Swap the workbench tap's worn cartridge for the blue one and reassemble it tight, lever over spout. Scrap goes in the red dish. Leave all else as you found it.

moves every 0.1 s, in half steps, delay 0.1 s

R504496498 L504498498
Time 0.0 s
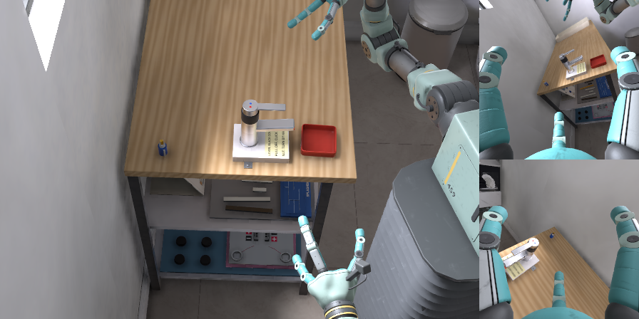C555 R539783556420529448447503585142t500418647i571541647m429541647e604833583 L544800412485507599599502515142t500582647i571459647m429459647e599847343

B503501496
B510505487
B521510474
B531514460
B541517449
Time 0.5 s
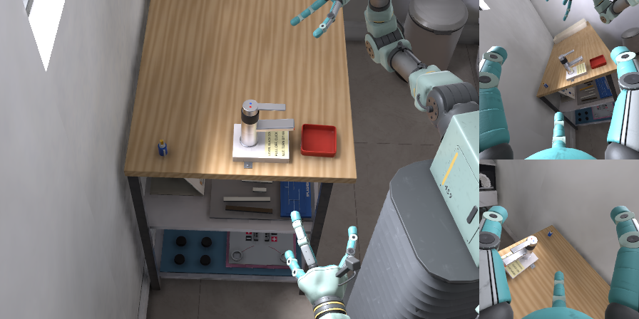C555 R541782558416529454453503588142t500418647i571541647m429541647e606832581 L536799414492507599600502508142t500582647i571459647m429459647e585847341

B548520440
B554522433
B558523427
B560523425
B559523426
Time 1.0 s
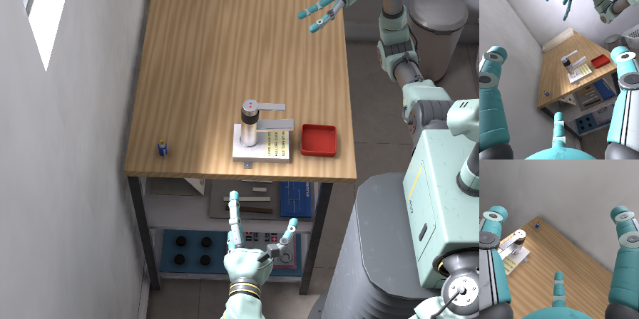C555 R544782565407530476476503597142t500418647i571541647m429541647e614833571 L504800427517507598599501483142t500582647i571459647m429459647e535847344

B556523430
L504496500 B551521435
B544518443
B536515453
B527512466
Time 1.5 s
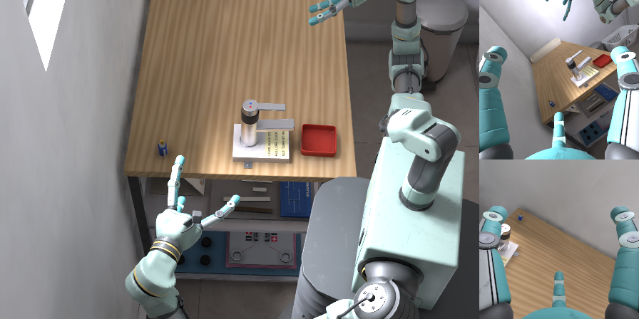C555 R549782571405530498498503600142t500418647i571541647m429541647e619833561 L479800445539507592592501461142t500582647i571459647m429459647e491847358

B517508479
B507503491
hold
hold
R502498499
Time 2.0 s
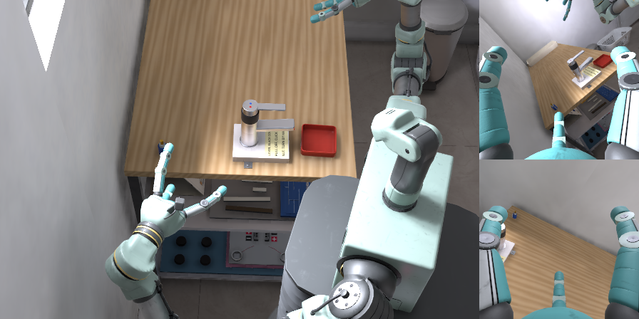C555 R552782572404529501502503600142t500418647i571541647m429541647e620833559 L476799449542507590591502458142t500582647i571459647m429459647e484847361

hold
hold
hold
hold
hold
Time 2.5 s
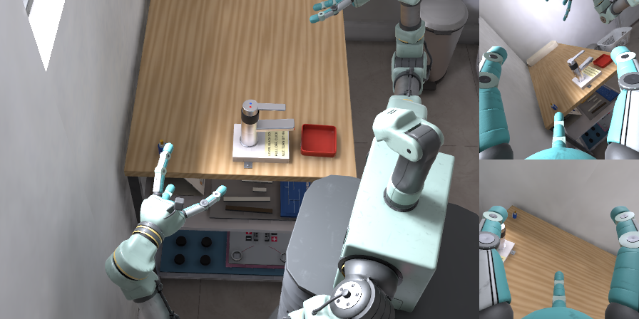C555 R550782572404530501502503600142t500418647i571541647m429541647e620833559 L475800449542507590591501458142t500582647i571459647m429459647e484847361

hold
hold
hold
R496500493497500499500t500505500i496498500m504498500
R493502490493502499500t500512500i490494500m510494500
R483506484485502497500t500511500i490494500m510494500
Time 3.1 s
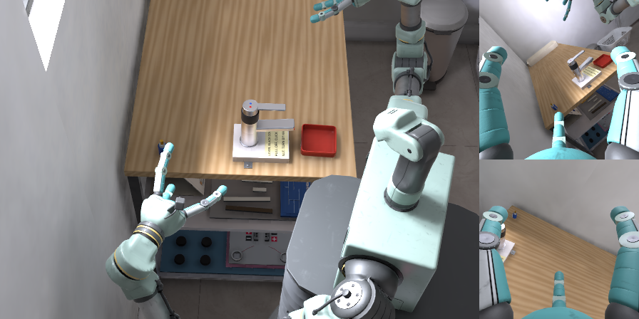C555 R550783572405530501502504600141t500421647i568539647m432539647e619833559 L476800449542507590591501458142t500582647i571459647m429459647e484847361

R471510479478504496500t500509499i491495499m509495499
R460518471469504494500t500506500i491495500m509495500
R450522465463506495500t500505500i490494500m510494500
R445526461460506492500t500506500i490494500m510494500
R441526461457508491500t500507500i490494500m510494500
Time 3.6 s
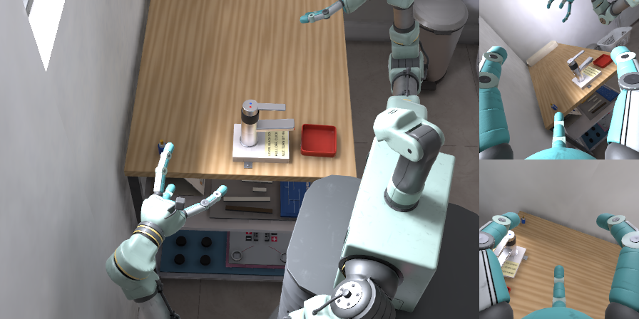C555 R543787567406533498506524597107t500435647i552530647m448530647e616834560 L476800449542507590591501458142t500582647i571459647m429459647e484847361

R440528459455508492500t500508500i490494500m510494500
R440528459455508492500t500508500i490494500m510494500
R440528455454506490500t500508500i490494500m510494500
R439528453455506488500t500508500i490495500m510495500e460504505
R438526447457506487500t500509500i495498500m505498500
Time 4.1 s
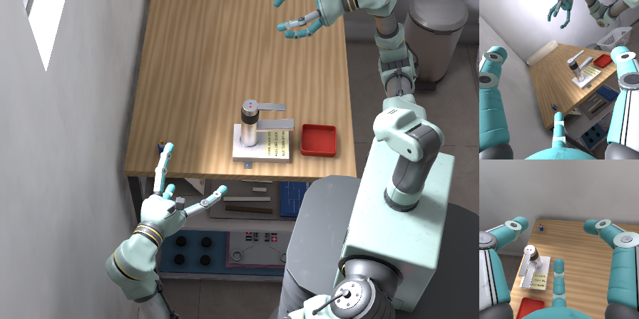C555 R530793559408539491514553584076t500448647i537521647m463521647e610835561 L476800449542507590591501458142t500582647i571459647m429459647e484847361

R440524441458508484500t500511500i496498500m504498500
R438522433460506480500t500511500
R438520426462506475500t500508498i487492496m513492496
R436520421463506472500t500503500i499499500m501499500e445460520
R436520418464506471500t500501500e432462518
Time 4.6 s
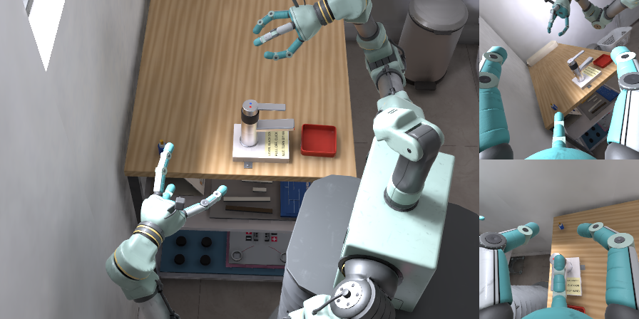C555 R516799546414549483528572564050t500463646i527516645m473516645e601830564 L476800449542507590591501458142t500582647i571459647m429459647e484847361

R441520423466508470500e425464512
R447522426472510468500t500501500e419466509
R457526432477512465500
R465528437482512462500
R472530447487514462500
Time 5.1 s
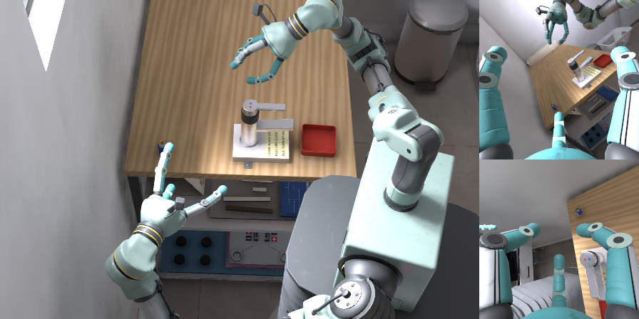C555 R505805530426563477550574545056t500463646i531518647m469518647e584822565 L476800449542507590591501458142t500582647i571459647m429459647e484847361

R477532453490516460500
R483532459494518458500
R488532465495518457500
R497530477498520458500
R505528488501522459500
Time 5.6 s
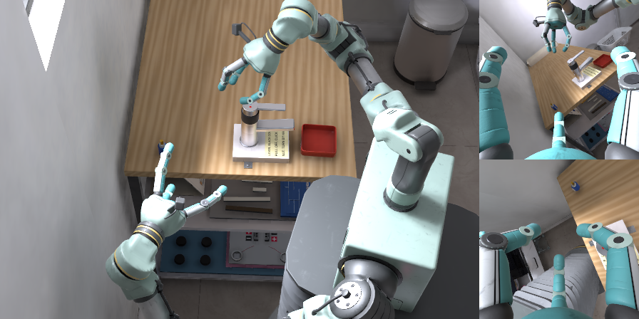C555 R501813522446582480575557533057t500463646i531518647m469518647e570813564 L476800449542507590591501458142t500582647i571459647m429459647e484847361

R513526502504524460500
R518526513505526461500
R525526521505526463500e499452503
R527524526507526462500e505446504
R529524530507526462500e509444504 Le500500500
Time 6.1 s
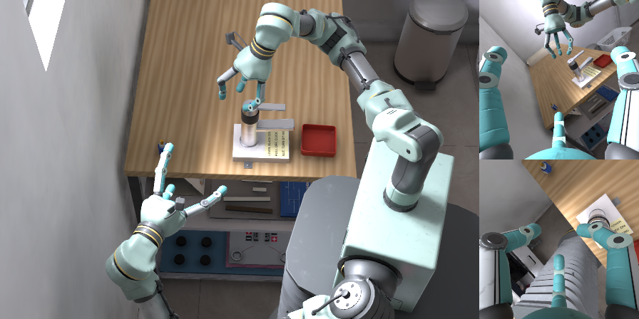C555 R504820523469595490593532519057t500463646i531518647m469518647e568803564 L475800449542507590591501458142t500582647i571459647m429459647e484846361

R529526530507528462500e505452502
R526528527507526467500e499460498
R524528524507522471500e499468498
R518528517506518477500e499476498
R515526512504514482500
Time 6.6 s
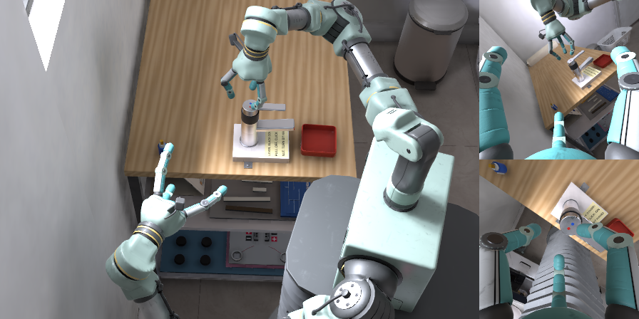C555 R510826530493600499600507502057t500463646i531518647m469518647e569795565 L475800449542507590591501458142t500582647i571459647m429459647e484847361

R511520508
R506514503502504495500
R503508501
hold
hold
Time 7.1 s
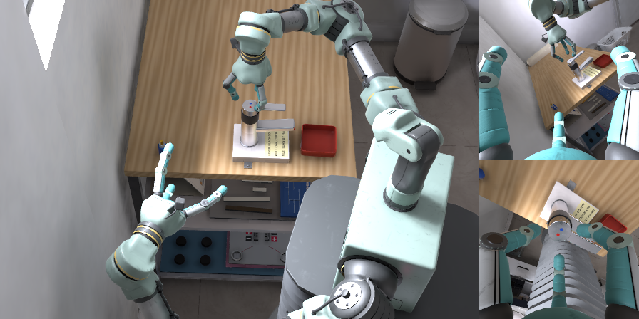C555 R512831532500600500600500497057t500463646i531518647m469518647e569795565 L476800449542507590591501458142t500582647i571459647m429459647e484847361

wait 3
R503496496
R504494495
hold
hold
R501496497
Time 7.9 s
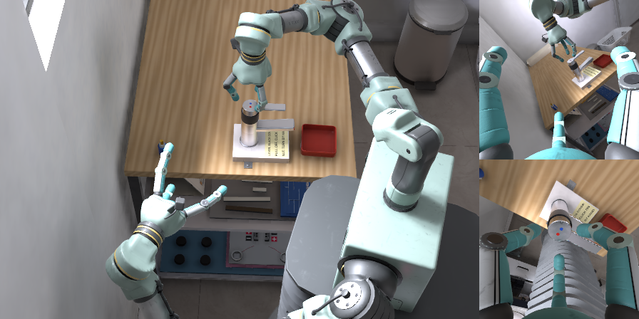C555 R512830531500600500600500497057t500463646i531518647m469518647e569795565 L476800449542507590591501458142t500582647i571459647m429459647e484847361

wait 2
R502510499
R504524498500502500500i499499500m501499500
R504540498t500505499i493496498m507496498
R504546498t500502500i499499500m501499500
R501540497t500506499i493496498m507496498
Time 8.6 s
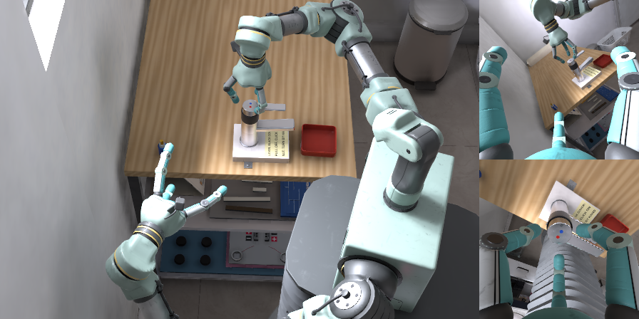C555 R512835531500600500600500496050t500466646i528516646m472516646e570798565 L476800449542507590591501458142t500582647i571459647m429459647e484847361

R501530497t500502501i498499501m502499501
R501518497t500503501i497498501m503498501
Rt500503501i497499501m503499501
R502502499t500505500i496498500m504498500
Rt500506500i499500500m505497500
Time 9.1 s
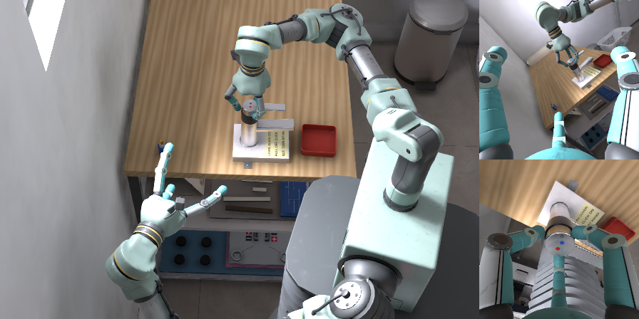C555 R512840531500600500600500496041t500470647i525514647m476514647e570801565 L476800449542507590591501458142t500582647i571459647m429459647e484847361

Rt500505500m502499500
Rt500501499i498498499m502499499
Rt500514493i480488490m519489490
Rt500527485i465479476m534480476
R503492496t500531483i461478471m538478471
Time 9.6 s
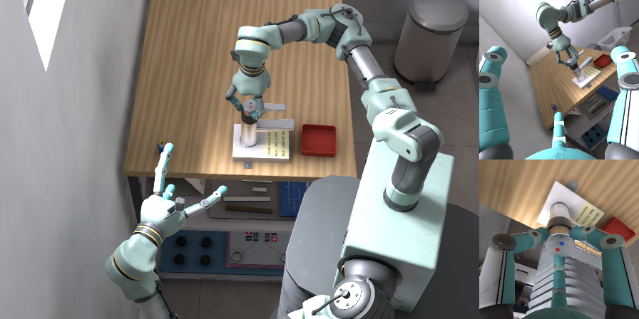C555 R512841532500600500600500496034t500475646i522513646m479512646e570801565 L476800449542507590591501458142t500582647i571459647m429459647e484847361

R503482496t500525488i468482480m532482479
R503468496
R504450498t500528485i464480475m535480475
R506452508t500525488i468482480m532482479
R515458524499502498500t500526486i466481477m534481477
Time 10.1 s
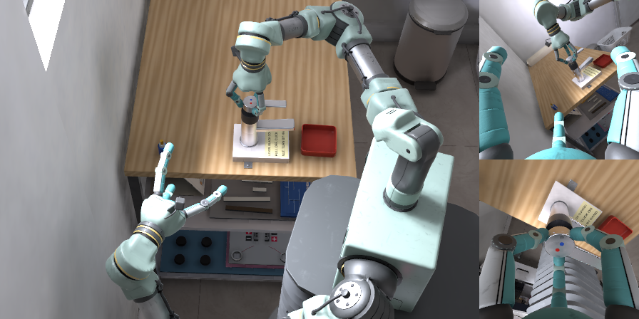C555 R513835532500600500600500496034t500476646i522513646m479512646e570797565 L476800449542507590591501458142t500582647i571459647m429459647e484847361

R526480550t500529484i463479473m537479472
R539504574t500533481i460477468m540477468
R547534588t500534479i458476466m541477465
R550558591
R547578584
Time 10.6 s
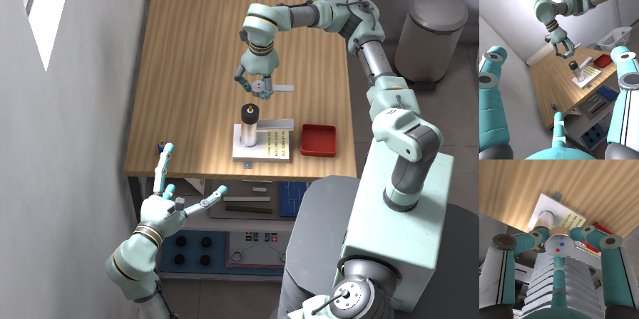C555 R520837547500600499600500495033t500476645i522513646m479513646e584798568 L476800449542507590591501458142t500582647i571459647m429459647e484847361

R541592573
R532604560
R524612546
R520616533
R513616520
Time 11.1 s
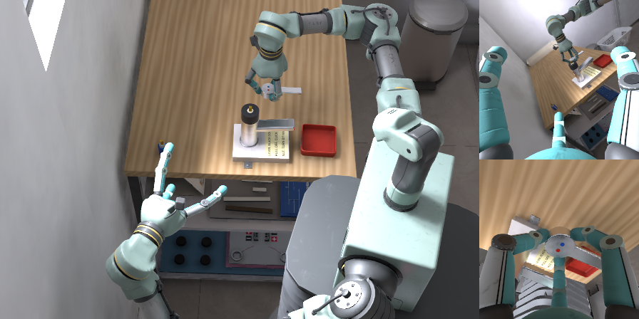C555 R526860560501600500600499495033t500477645i522513646m479513646e595805569 L476800449542507590591501458142t500582647i571459647m429459647e484847361

R509604509
R504586503
R502562499
R501540497
R501524497t500518492i476486487m524486486
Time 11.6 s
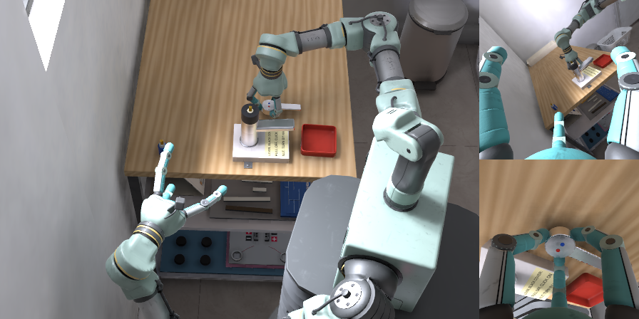C555 R527878562501600500600499495033t500477645i522513646m479513646e596811568 L476800449542507590591501458142t500582647i571459647m429459647e484847361

R501512497t500499500i499500500m501500500
R503504496500498500500t500499500i501501500m499501500
Rt500498500i502501500m498501500
Rt500497500i502502500m497502500
R504502498500500500500t500493500i506503500m493504500
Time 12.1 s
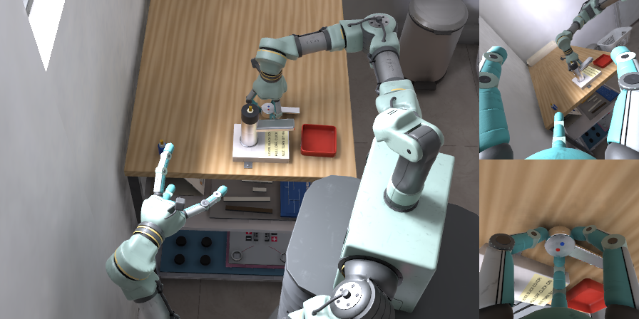C555 R527880561500600500600500495039t500473645i524514646m477514646e596811568 L476800449542507590591501458142t500582647i571459647m429459647e484847361

Rt500492501i507504501m492505501
R504500498t500495501i508504501m491505501
R504498498t500495501i510505501m489505501
R503486496t500494500i510505501m489505501
R501468497500504500500t500494500i509505501m491505501
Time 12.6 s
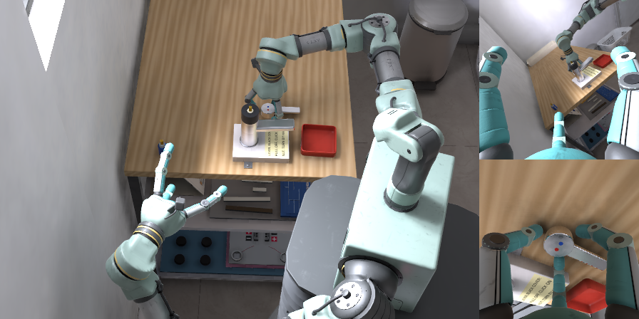C555 R527880562500600500600500495060t500463646i533519646m466519646e596811568 L476800449542507590591501458142t500582647i571459647m429459647e484847361

R500436496500512500500t500498500i503502501m497502501
R499408494500520500500t500501500i498499500m503499500
R495384487500524500500i496498500m505498500
R492376477500528500500i496498500m504498500
R486374465500528500500
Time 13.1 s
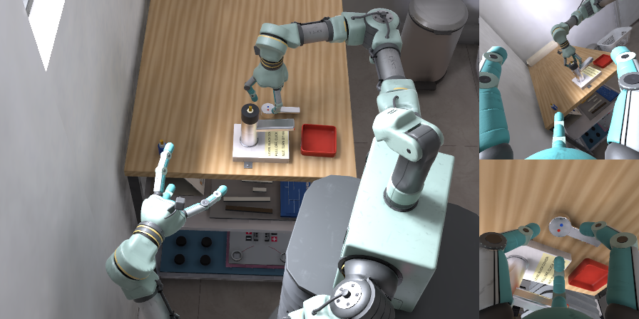C555 R526862560500600500598500482061t500462646i534520647m466520647e596806569 L476800449542507590591501458142t500582647i571459647m429459647e484847361

R479378452500528500500
R472386438500528500500
R465396426500528500500
R458412411500528500500
R454430404500528500500
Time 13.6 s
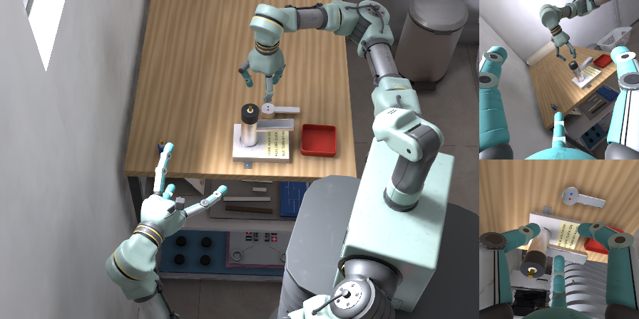C555 R520839547500600500593500462060t500462646i533519647m467519647e584800568 L476800449542507590591501458142t500582647i571459647m429459647e484847361

R455456406500528500500
R461482419500528500500
R474512442500528500500
R487532466500528500500
R497548486500528500500
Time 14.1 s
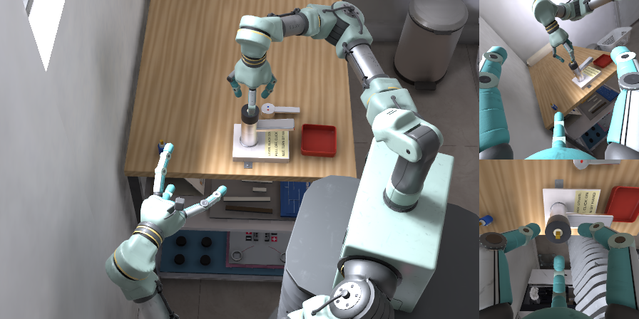C555 R512836532500600500583500444060t500462646i533519647m467519647e569800565 L475800449542507590591501458142t500582647i571459647m429459647e484847361

R502554495498526501500
R503548496498520501500
R501536497500514500500t500503500i496497500m504498500
R501520497500508500500t500504500i495497500m504497500
R501510497t500504500i495497500m504497500
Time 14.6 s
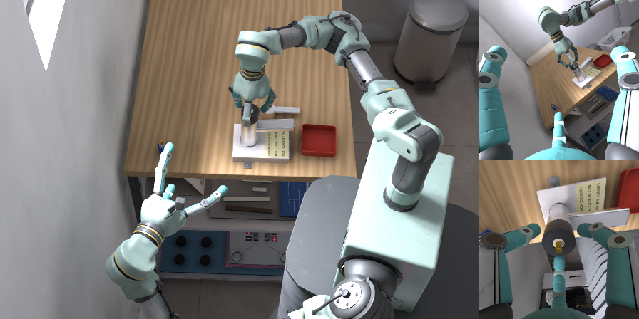C555 R512845531500600500574500433054t500465646i530517647m470518647e570807565 L476800449542507590591501458142t500582647i571459647m429459647e484847361

Rt500504500i495497500m504497500
R502500499t500504500i495497500m504498500
Rt500504501i499500500m505498500
Rt500504500m504498500
Rt500501500i498499499m501500500
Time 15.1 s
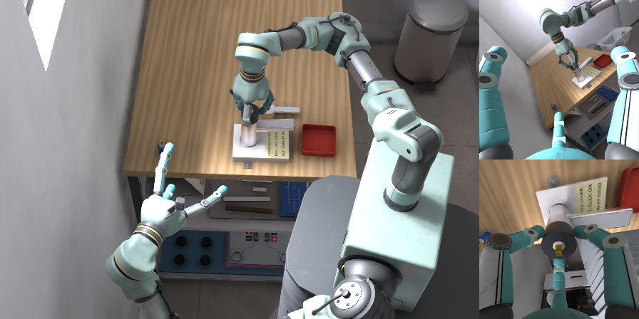C555 R512846531500600500574500432045t500469647i527516647m475515647e570807565 L476800449542507590591501458142t500582647i571459647m429459647e484847361

Rt500514495i480488491m518490492
R501492497t500527487i464479478m533480479
R501480497t500537479i456474465m542475466
R501460497500506500500t500536479e490468498
R501436497500518500500e491450500
R502426499500528500500t500535480i458475467e493442499 Le499498503
R502426504500534500500e495444498
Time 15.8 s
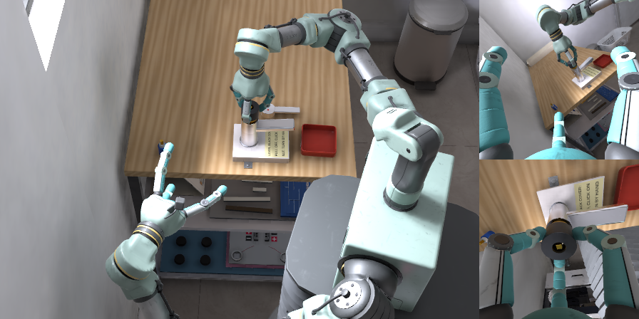C555 R512840531500600500570499428040t500472646i524515646m476514646e570801565 L476800449542507590591501458142t500582647i571459647m429459647e484846361

R497444520500536500500e496458497
R489466547500536500500e504472500
R482498573500536500500
R475530594500536500500
R474562600501536502500
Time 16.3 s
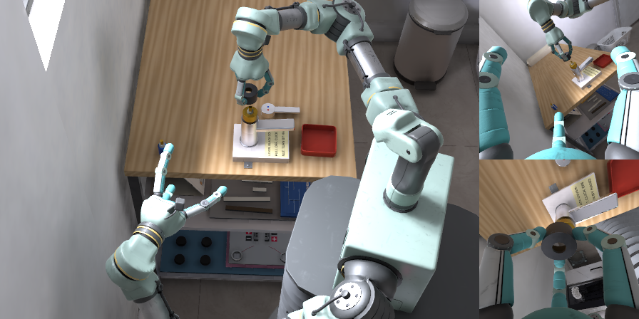C555 R510832540500600499549499413040t500472646i524515646m476514646e571796565 L475800449542507590591501458142t500582647i571459647m429459647e484847361

R475588594501536502500
R479604579501536502500
R484616565503536501500
R489624547503536501500
R494628531501536502500
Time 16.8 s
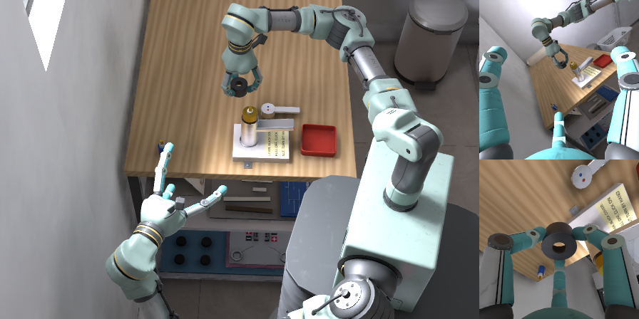C555 R504853558500600499524499403040t500472646i524515646m476514646e573807566 L476800449542507590591501458142t500582647i571459647m429459647e484847361

R497620515500536500500
R498600505500536500500
R500574500501532502500
R501548497501522502500
R501526497501512502500t500519492i476485487m524485487
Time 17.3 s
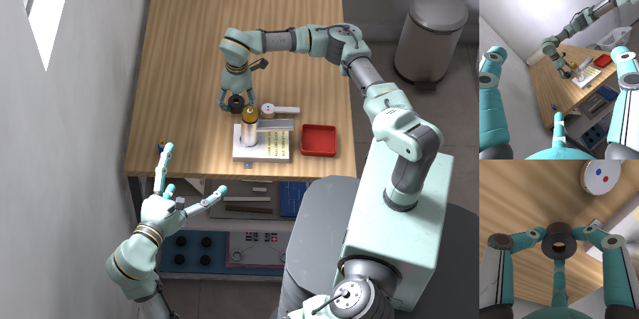C555 R504875561500600499499499400040t500472646i524515646m476514646e574819564 L476800449542507590591501458142t500582647i571459647m429459647e484847361

R501512497t500499500i499500500m501500500
Rt500499500i501501500m499501500
Rt500498500i502501500m498501500
Rt500497500i502501500m498501500
Rt500494500i506503500m494504500
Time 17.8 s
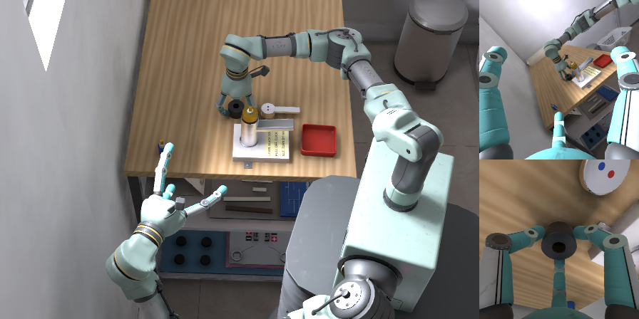C555 R504878561500600500495500400046t500469646i526516647m474516646e574820564 L476800449542507590591501458142t500582647i571459647m429459647e484847361

Rt500493500i506503500m494503500
Rt500496500
hold
R502482499500504500500i501500500
R502462499500508500500
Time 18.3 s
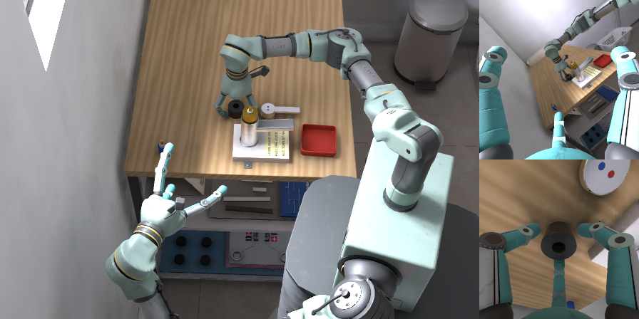C555 R504878561500600500495500400059t500462646i532519647m468519647e574819564 L476800449542507590591501458142t500582647i571459647m429459647e484847361

R503436496500522500500t500500501
R503418494500534500500t500503501i497498500m503498500
R505402488500544500500t500500501i499499500m501499500
R506394481500548500500t500507498i490494497m510494497
R509390470500548500500t500503500i498499500m502499500
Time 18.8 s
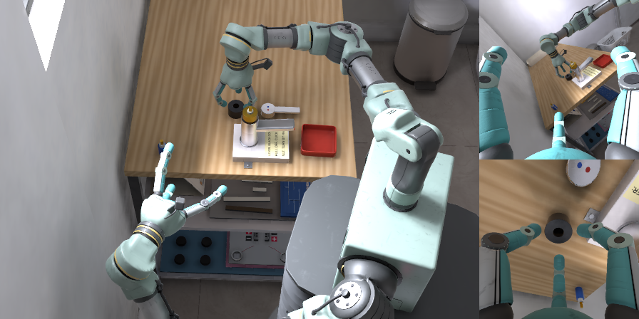C555 R504864561500600500475500403056t500464647i531518647m469518646e574812565 L476800449542507590591501458142t500582647i571459647m429459647e484847361

R511392460500548500500t500510497i490494497m510494497
R515398447500548500500t500499500i503501501m497502501e492446502
R517406439500548500500t500498501i503502501e489442501
R521416428500548500500m495503502e489444501
R524428417500548500500t500498501e486454496
